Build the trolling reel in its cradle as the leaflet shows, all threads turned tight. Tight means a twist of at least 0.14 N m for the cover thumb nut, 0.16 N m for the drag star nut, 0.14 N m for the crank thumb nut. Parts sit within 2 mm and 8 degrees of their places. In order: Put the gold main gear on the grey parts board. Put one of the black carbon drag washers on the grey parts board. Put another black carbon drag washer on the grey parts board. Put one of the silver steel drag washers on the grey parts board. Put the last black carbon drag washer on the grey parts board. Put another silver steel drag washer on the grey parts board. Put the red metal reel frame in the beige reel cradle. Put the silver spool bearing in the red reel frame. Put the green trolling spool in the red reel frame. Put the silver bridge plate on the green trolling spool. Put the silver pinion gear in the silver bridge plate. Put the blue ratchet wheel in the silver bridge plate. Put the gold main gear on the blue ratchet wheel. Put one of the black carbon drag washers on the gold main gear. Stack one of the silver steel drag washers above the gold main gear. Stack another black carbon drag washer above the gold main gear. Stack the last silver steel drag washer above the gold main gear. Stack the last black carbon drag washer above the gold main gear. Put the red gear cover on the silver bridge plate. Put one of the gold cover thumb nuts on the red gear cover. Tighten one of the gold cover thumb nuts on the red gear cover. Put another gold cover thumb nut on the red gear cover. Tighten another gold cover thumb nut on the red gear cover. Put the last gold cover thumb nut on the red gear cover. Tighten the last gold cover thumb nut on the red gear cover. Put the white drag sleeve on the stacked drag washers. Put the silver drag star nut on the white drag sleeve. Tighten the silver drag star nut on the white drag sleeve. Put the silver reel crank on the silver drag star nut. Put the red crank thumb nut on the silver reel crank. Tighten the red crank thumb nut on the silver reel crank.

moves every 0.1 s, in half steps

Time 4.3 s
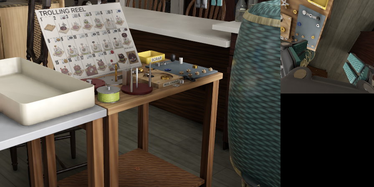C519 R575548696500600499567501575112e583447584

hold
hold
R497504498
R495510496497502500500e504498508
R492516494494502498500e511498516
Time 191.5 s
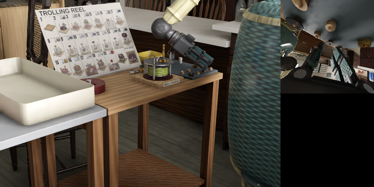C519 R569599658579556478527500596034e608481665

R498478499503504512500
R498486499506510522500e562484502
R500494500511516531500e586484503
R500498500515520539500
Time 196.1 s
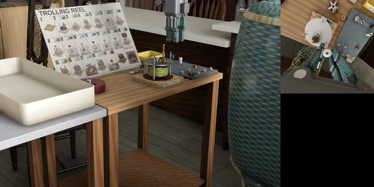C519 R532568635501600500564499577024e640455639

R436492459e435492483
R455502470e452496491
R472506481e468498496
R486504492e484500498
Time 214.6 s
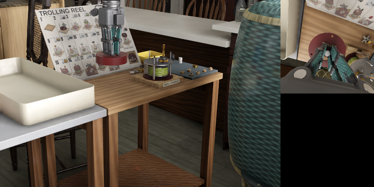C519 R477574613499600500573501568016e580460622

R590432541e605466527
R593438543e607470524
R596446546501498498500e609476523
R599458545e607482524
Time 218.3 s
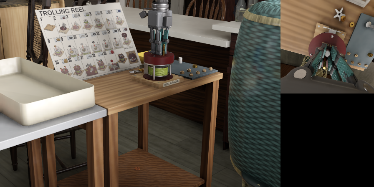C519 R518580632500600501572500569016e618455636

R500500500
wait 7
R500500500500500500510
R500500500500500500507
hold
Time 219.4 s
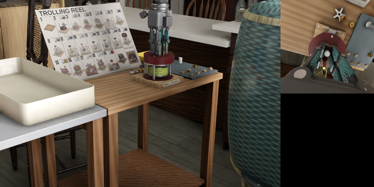C519 R518580633499600501573500569023e619455637

hold
hold
hold
R500484500
R501466498
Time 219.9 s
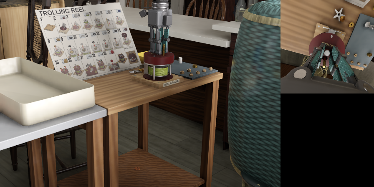C519 R518578633500600501572500569023e619454636

R501446498
R503440502500500500517
R515450517500496500500e544500508
R535474534498490499500e553512526
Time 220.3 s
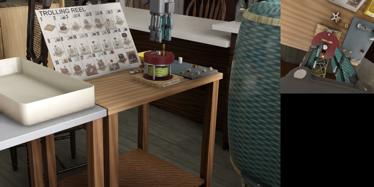C519 R521567635499600501571500571040e627453635

R558506559498486499500e564524541
R573530573500482500500e573532553
R577546577500480500500e573538556
R576554575501480498500e567542554
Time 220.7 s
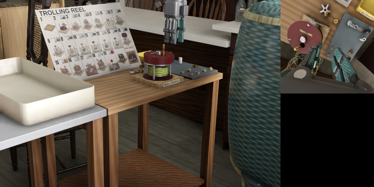C519 R536574650499600500561501579040e642459646

R574560574501480498500e562546550
R573564573501482498500e559546548
R569568571501482498500e554548544
R566570565501482498500e550550540
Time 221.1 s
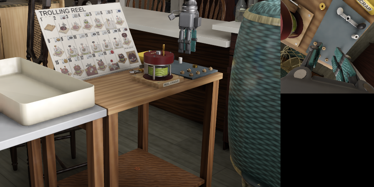C519 R551588666500600499549501587040e655470657

R556566555501486498500e542544534
R544554544503488500500
R530540530503492500500
R518526519501496498500
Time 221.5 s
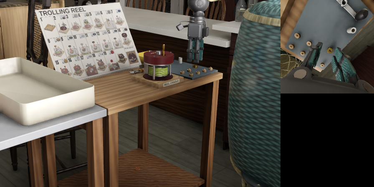C519 R560599674500600500543500590040e663478663

R508512509
hold
hold
hold
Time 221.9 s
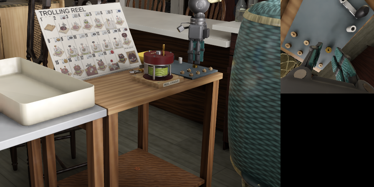C519 R561600675500600500542500591040e663479663

hold
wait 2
R499504504500498500490
R497508510
R498516509
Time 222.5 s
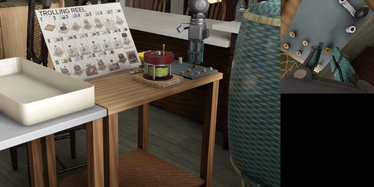C519 R561600676500600500542500591030e662479664

R499522502
R500520497e496508509
R500512497
R500506500
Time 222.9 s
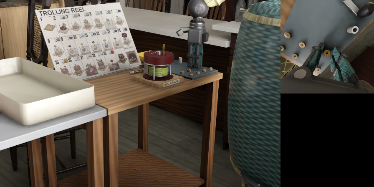C519 R560604676500600500542500591030e661481665

hold
hold
R501498498500500500479
hold
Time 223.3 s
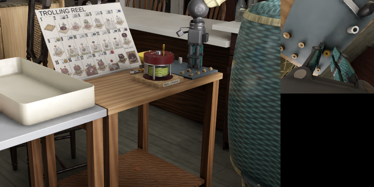C519 R561605676500600500542500591029e661481665

hold
hold
hold
R498500499500500500493
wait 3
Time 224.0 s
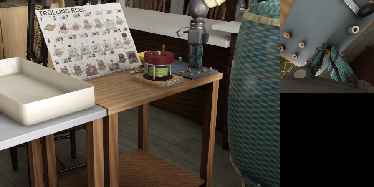C519 R560605676500600500542500591016e661481665

R492480494502486501500
R483458489500468500500
R472448481500448500500e508508506
R464452475500434500500e500514513
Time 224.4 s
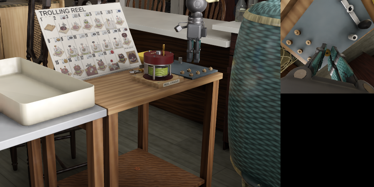C519 R557598674500600500521500598016e662481665

R457458470500422500500e491516516
R453458469500416500500e484516518
R453460469500414500500e478516519
R453462469500412500500e474514518
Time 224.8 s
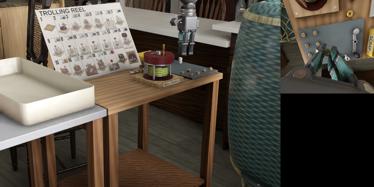C519 R548588668500600500461500592016e659484669

R453466469500412500500e471514518
R453468469500414500500e468514516
R453470469500414500500e465514516
R453472466500412500500e463514515
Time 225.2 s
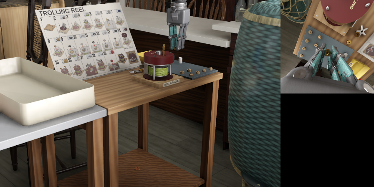C519 R538581661500600500413500550016e652486672

R454476468500412500500e461512515
R453480469500412500500e459514514
R453482469500414500500e456514514
R453484469500414500500e455516513
